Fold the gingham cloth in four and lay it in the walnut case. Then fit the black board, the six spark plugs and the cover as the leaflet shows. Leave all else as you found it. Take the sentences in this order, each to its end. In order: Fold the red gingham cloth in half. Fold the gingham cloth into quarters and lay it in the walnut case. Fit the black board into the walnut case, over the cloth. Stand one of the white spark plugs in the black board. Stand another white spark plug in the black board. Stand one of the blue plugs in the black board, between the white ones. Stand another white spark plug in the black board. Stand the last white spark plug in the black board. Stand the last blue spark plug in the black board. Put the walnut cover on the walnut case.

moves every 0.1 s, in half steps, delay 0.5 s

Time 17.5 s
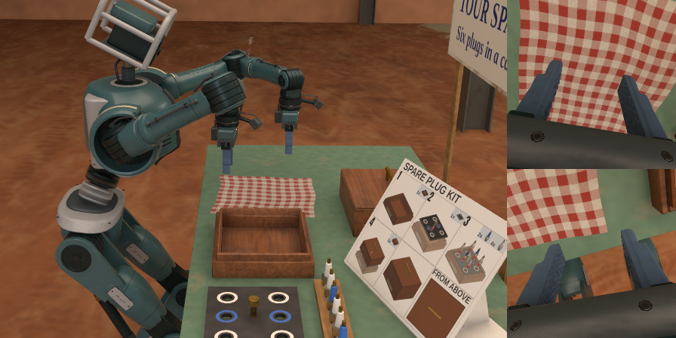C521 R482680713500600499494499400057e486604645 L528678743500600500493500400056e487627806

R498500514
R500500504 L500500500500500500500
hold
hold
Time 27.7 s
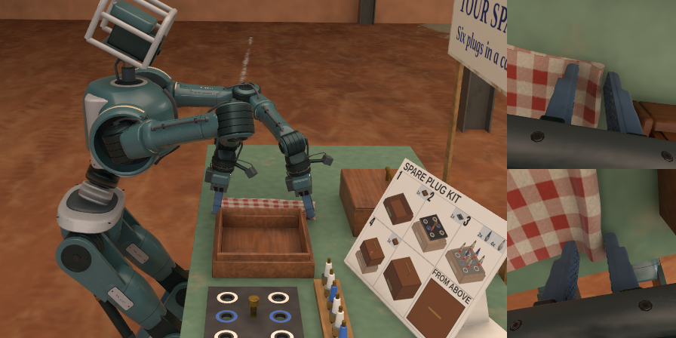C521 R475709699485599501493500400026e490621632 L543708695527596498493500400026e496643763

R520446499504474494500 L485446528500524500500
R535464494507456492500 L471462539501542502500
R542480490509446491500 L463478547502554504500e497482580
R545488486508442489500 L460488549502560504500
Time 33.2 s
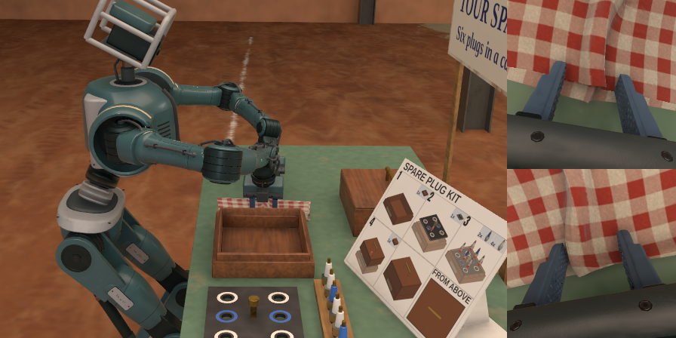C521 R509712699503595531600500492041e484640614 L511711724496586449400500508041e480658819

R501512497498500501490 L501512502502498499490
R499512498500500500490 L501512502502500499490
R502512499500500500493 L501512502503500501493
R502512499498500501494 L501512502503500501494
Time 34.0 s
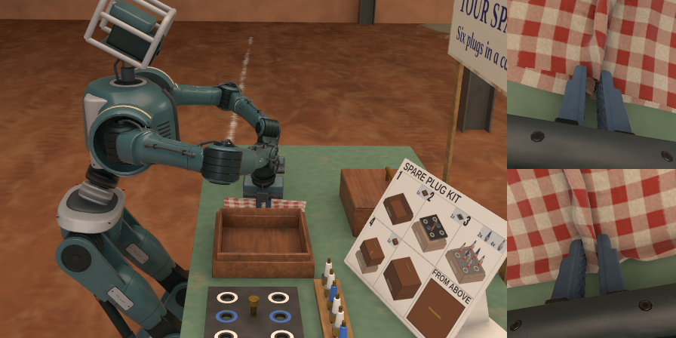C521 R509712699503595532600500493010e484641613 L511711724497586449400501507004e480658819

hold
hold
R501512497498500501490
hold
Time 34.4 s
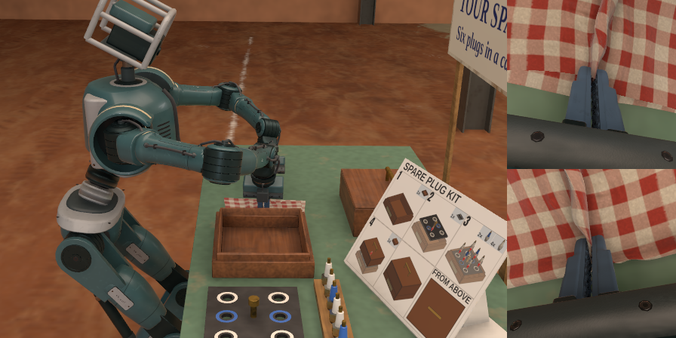C521 R509712699502595532600500493004e484641613 L511711724497586449400501507004e480658819

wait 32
R501510497
R501502497 L499502503
R501490497 L499492503
R501480497 L499482503e503482501
R499476498 L499476503
R499486498 L501484502
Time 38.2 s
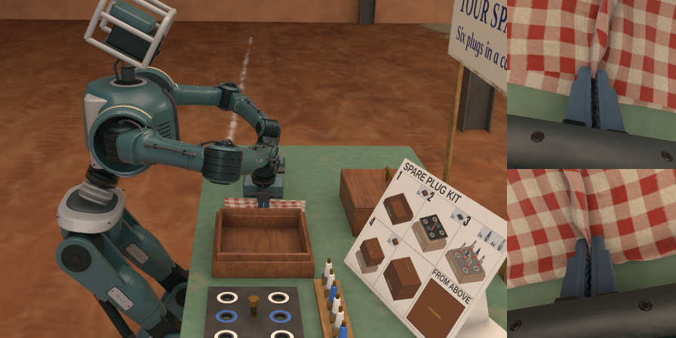C521 R509712699502595532600500493003e484641614 L511711724497586449400501507004e480658819

hold
hold
hold
R500500500
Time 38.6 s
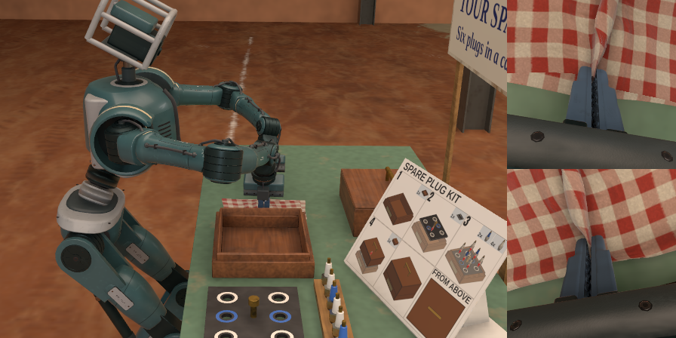C521 R509709699502595531600500493003e484639613 L511709724497586450400500507003e480655820

R500494500 L498494501
R500480500e498482501 L499482503
R500462500 L501462502
R502444499 L503444501
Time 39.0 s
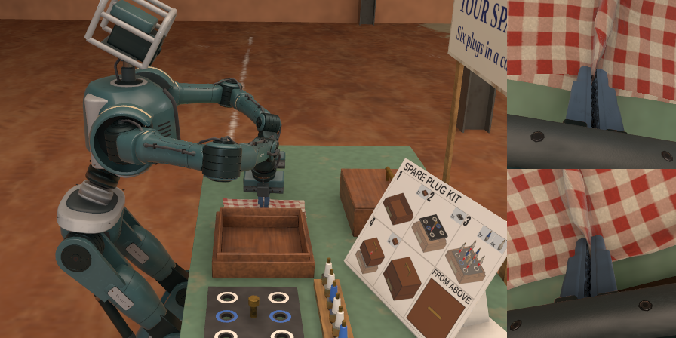C521 R509708699502595531600500493003e484639613 L511707724497587450400500507003e480655819

R504428498 L504428500499500503500
R504416500 L505418502e503460501
R507410501 L507412501500500500500
R506410499 L509410500
R508414494500500500500 L509414496
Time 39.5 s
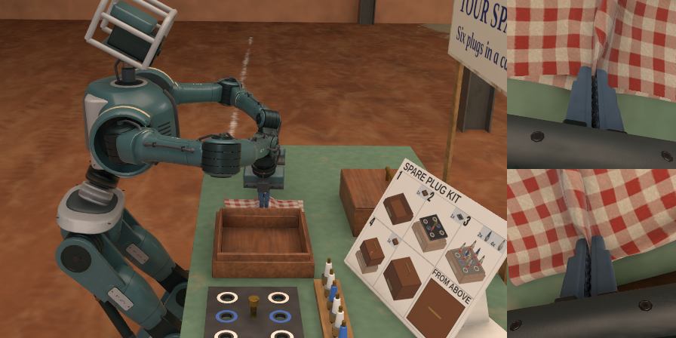C521 R509702699502595531600500493003e483634613 L511701724497587450400501507003e480652820

R514416484e485464496 L512416485
R521432462500496500500 L517430462500496500500
R531456433500492500500 L525454434500492500500e534464438
R537476414500490500500 L530476413500490500500e537468426
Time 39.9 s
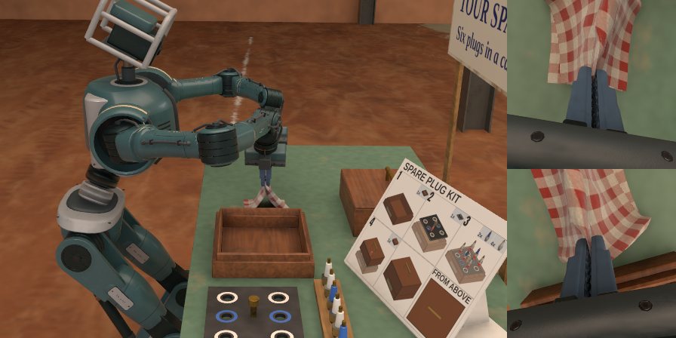C521 R510684699502595531600500493003e481626612 L512683725496586450400500507003e481643819

R538486407499492498500 L534484407501490497500
R536492408500494496500 L533490405500492496500
R534496407499494494500 L532496403499496494500
R532500403498496492500e465512466 L530502404500498491500
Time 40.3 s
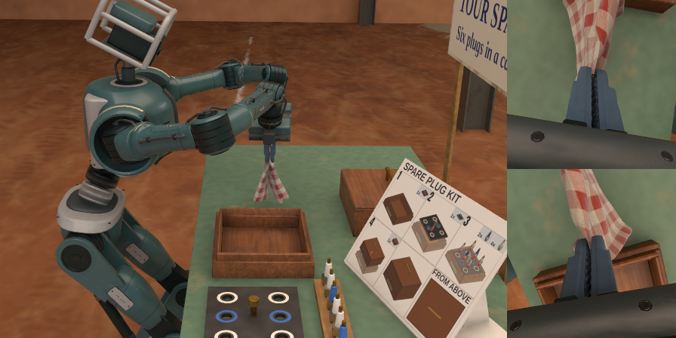C521 R514667693502595531600500495003e477622609 L515666719497586450400500505003e486635810

R530504404499500489500e461508466 L531506406499498489500
R530504404499500489500 L530506404498498487500
R530504404499500489500 L530506404501500488500
R528512408500500491500 L530514409501500488500e495496406
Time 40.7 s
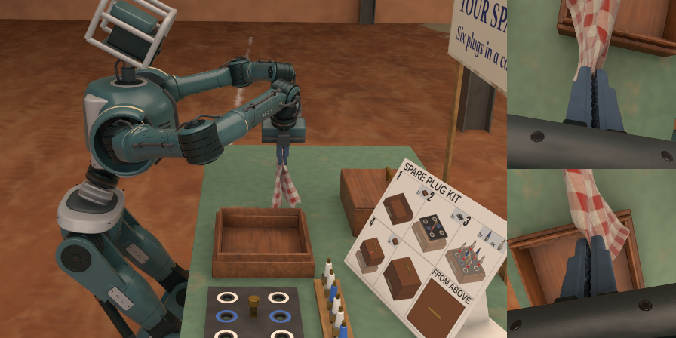C521 R522664673502595531600498501003e470626601 L522663698502587450400501499003e494631791

R521522413500500491500 L523526417499500489500e493506419
R511540434498500492500 L513542437500500491500e494514438
R499558462 L500562464
R483568484499502498500 L485570488498500496500
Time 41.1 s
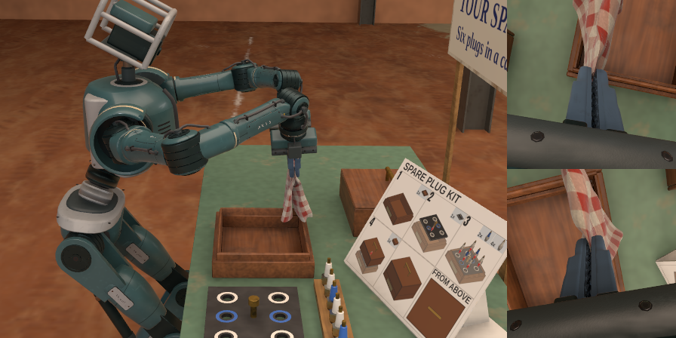C521 R529665652508595531600490502003e462629594 L529664677508586450400509498003e496630770

R470566495 L472568498
R459556498 L458558501
R448542499 L447544502
R441530498 L440534501
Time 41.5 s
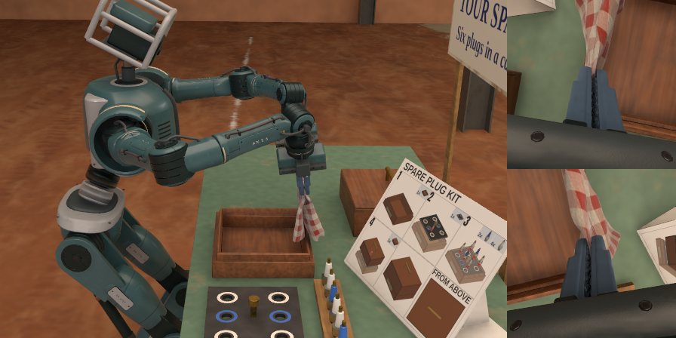C521 R533673635514594531599484502003e456634590 L532672661513586451401514499003e494633756

R437526500 L440530501e502496513
R439528499 L442530500
R444530499 L444528499
R448530499 L446530500
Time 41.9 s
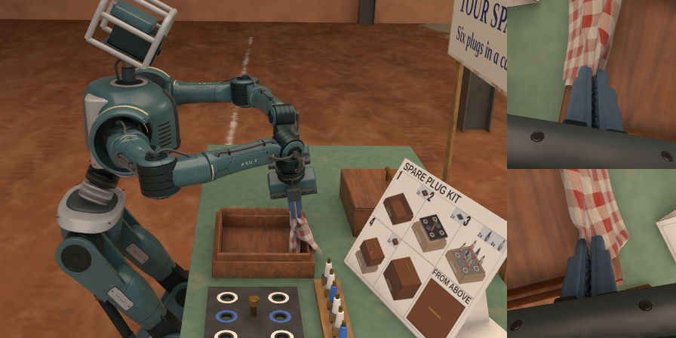C521 R524686634515594531599484501003e448639585 L523684660514585450401515498003e496638760

R453530499 L453530501
R455532500 L458532501
R462532499 L460534500e499502494
R465534497 L464534500e499502494
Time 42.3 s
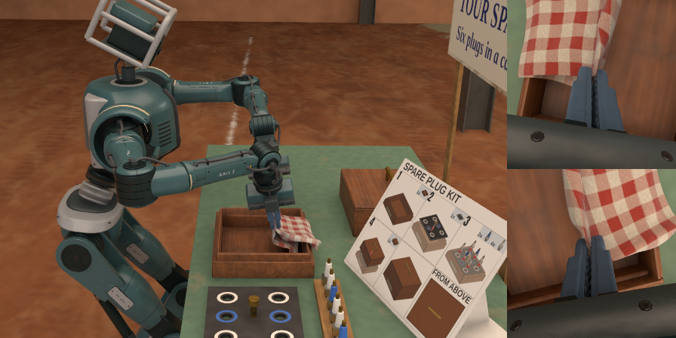C521 R512691634515594531599484501003e436642582 L512690660514585450401516498003e496638762

R471532496 L470532499e500512496
R475530499 L475530499
R482526500 L482526500
R488518499 L489518501
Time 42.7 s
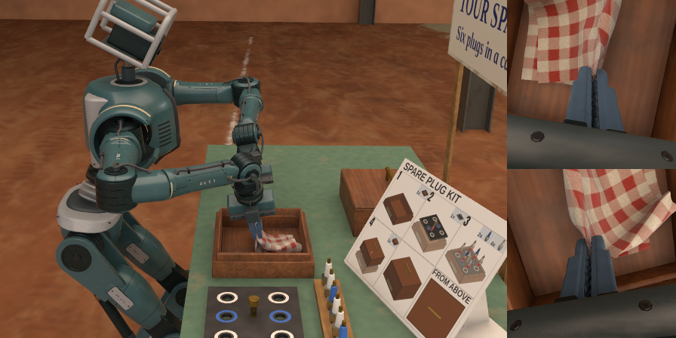C521 R502698634515594531599484501003e427644581 L502697660514585450401515498003e496639762

R495508498 L494508501
hold
R500500500
hold
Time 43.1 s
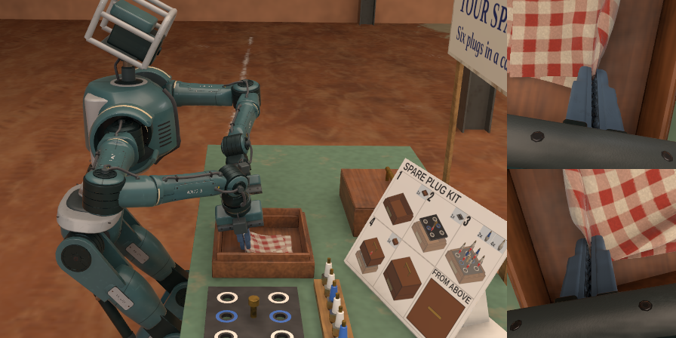C521 R496705634515594531599484501003e423645580 L495704660514585450401515498003e496642760

R500500500498500501519 L501500502500500500519
hold
hold
hold
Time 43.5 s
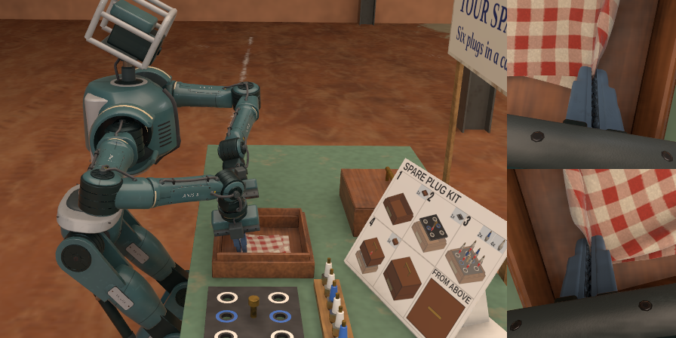C521 R495707634515594531599484501003e422645580 L494706660514585450401515498003e496642760

hold
hold
hold
hold
R497496499 L497496499
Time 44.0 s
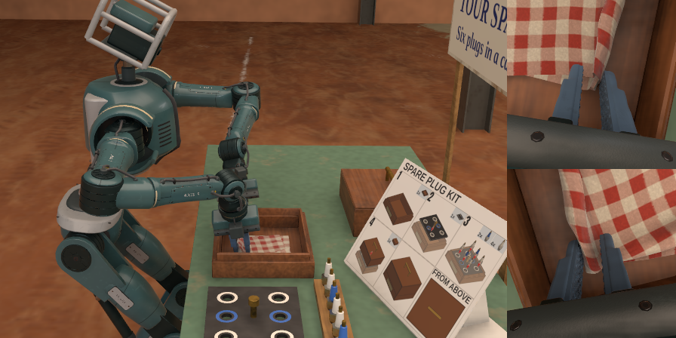C521 R495707634515594531599484501022e422645580 L494706660514585450401515498022e496642760

R493490499 L493490499
R488484499 L486482498
R485478501 L484478499
R482472500 L484472499
R484464499 L485464501
R491456496 L491456504
R504448487 L505448513
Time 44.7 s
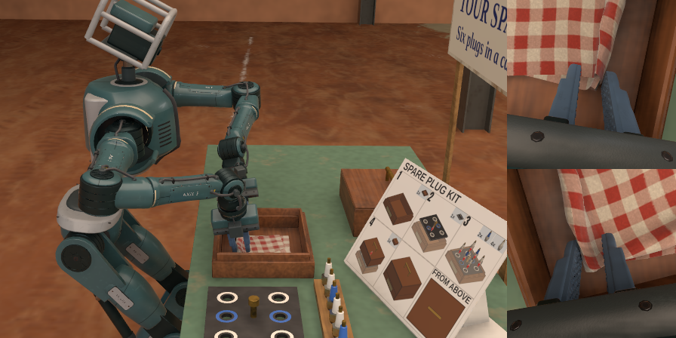C521 R494705634515594531599484501022e421645580 L493703660514585450401515498022e496641760

R517444480 L515444521e499466525
R522442478502498499500 L520444526e498466528
R520452481 L518452522
R512470487500500500500 L512468514
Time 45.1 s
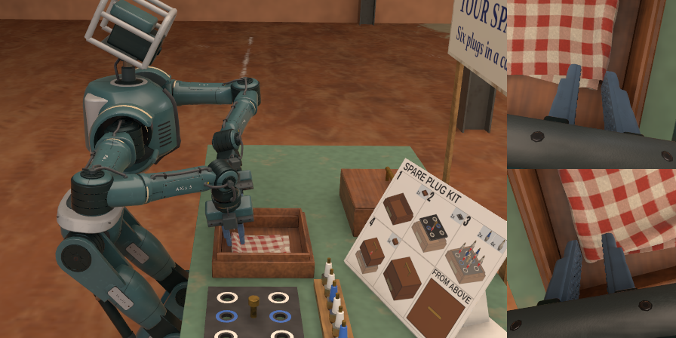C521 R490698634515594531599484501022e417645580 L490697660514585450401515498022e496637761

R507484492 L508484507
hold
hold
R500500500
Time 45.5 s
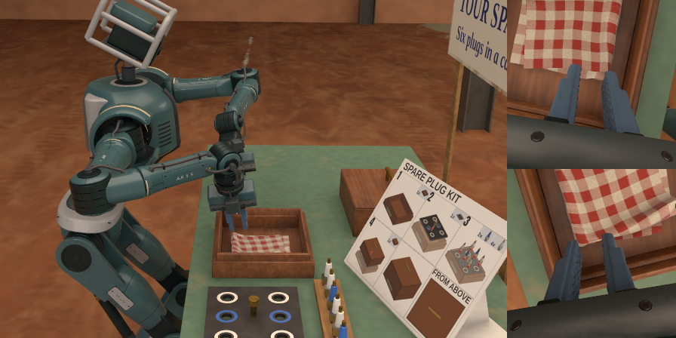C521 R494686629515594531599484502022e419644580 L493685665514585450401516498022e496631767

hold
R500500496500504500522 L499498507500498500500
R501502488501508502500 L498496519503494501500
R501504475501518502500e483508502 L497494539505488502500
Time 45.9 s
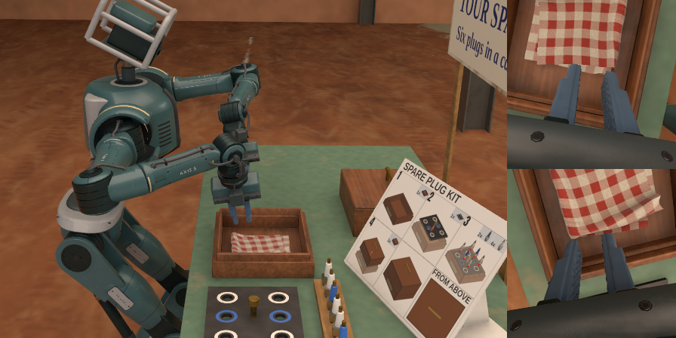C521 R495683628515594531599484502022e420644580 L494682666514585450401515498022e496630768

R499506458502532504500e472512503 L495492565506480504500
R497508441502544504500e464514505 L492486591509472504500
R498510429501552506500e462514504 L489484611512466505500
R499512422503558505500e464510505 L486484623512462505500
R499512422503560505500 L483484627511462508500
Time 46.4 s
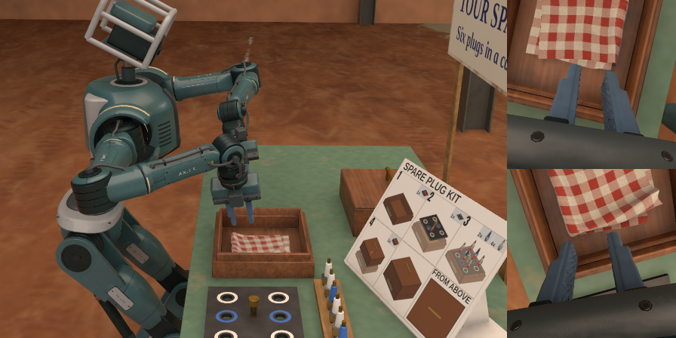C521 R495683625516594530599485494040e418645580 L494681670516586452401515494022e495628771

R499512418503560505500 L482484630512460510500e464472592
R500510420504560504500 L483484627512460510500e455474594
R498512420505560502500 L483482627510460511500e447484596
R498512420504558503500 L484480629511460512500e441494597
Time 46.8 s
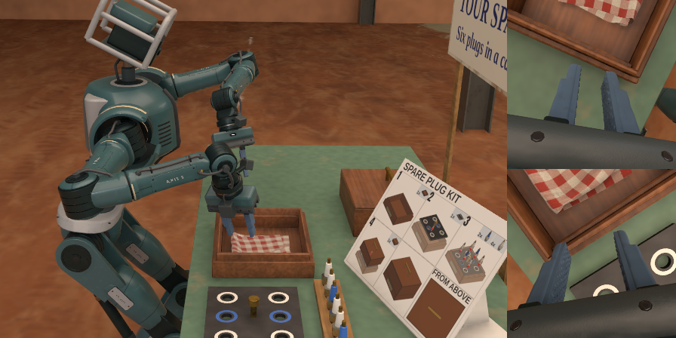C521 R495685610523594525590489458044e410648581 L492678693524590463405513471022e492622787

R498510420504558503500 L484480629511462512500e432500597
R498510420505558502500 L482482625509462513500e422508595
R495510424504556500500 L479482627506460513500e412518591
R496510435504548500500 L477484628506460513500e404528586
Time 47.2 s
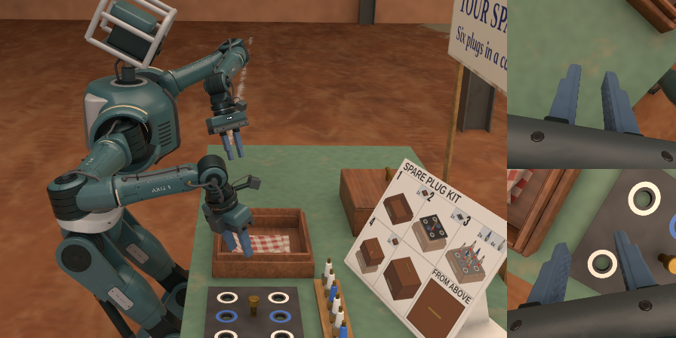C521 R495688592530594516561494421044e405649582 L488674721526594477417510445022e482617809

R498506452504536500500 L474486627505460515500e398536578
R500504469502524499500 L472488626505460515500
R500502482500514500500 L467490626505460513500
L464492624503462514500
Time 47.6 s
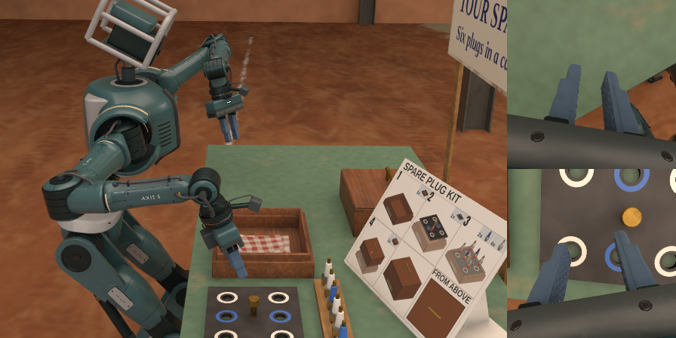C521 R494690575533594506522498403044e403649583 L484670749523597490436507424022e465619830

L458492622501460515500
L456492618501462515500
L462492598502468513500
L476496559502480508500
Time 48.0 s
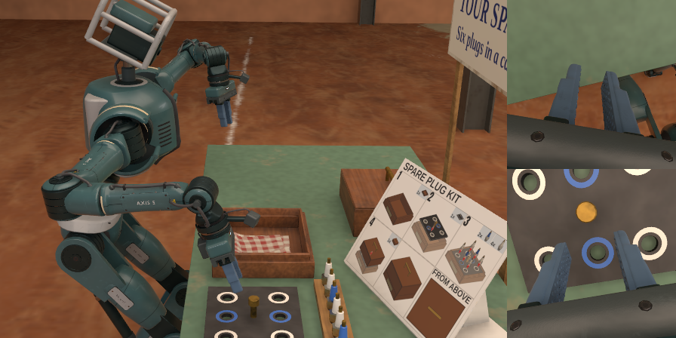C521 R494691567534594501502500400044e403649583 L478667776515599498461504408022e442629845

L488498533501490506500
L491498527500492504500
R500500500e499500498 L489496528499492503500e472498498
Re499500498 L488496526501492502500e468490498
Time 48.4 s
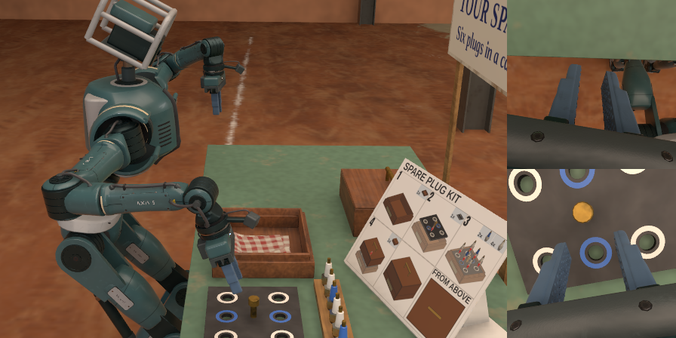C521 R494691567534594501502500400044e403649583 L470665801505600500487501401022e420643850

Re499500498 L489498523502492504500e470490497
L490498525499490503500e470494495
Re499498498 L492496524499492503500e471490496
L494498514501496502500
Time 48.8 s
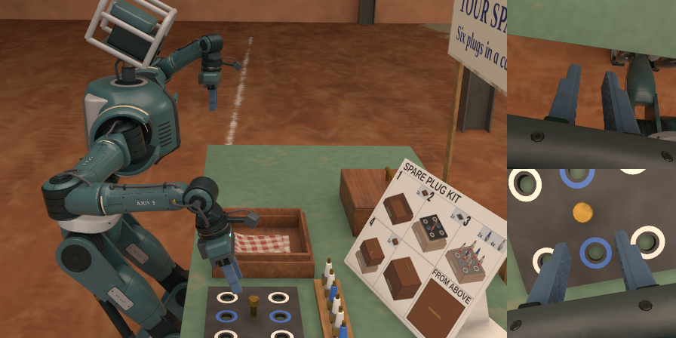C521 R494691567534594501502500400044e403649583 L467665807502600500495500400022e415645850

hold
hold
R500502500
R507508501
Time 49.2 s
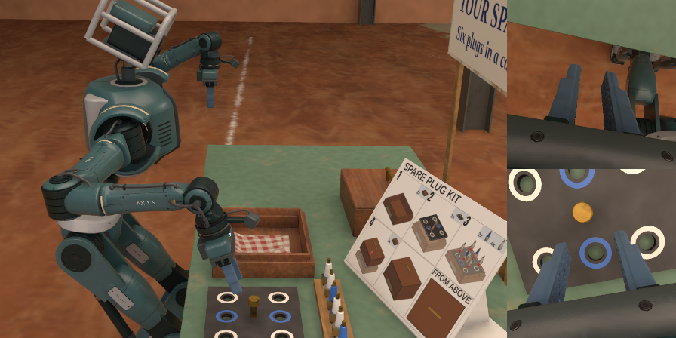C521 R494691567534594501502500400044e403648583 L465664813500600500501500400022e408642849

R515516504
R528528506499498498500
R537540506
R534546505
R524548504
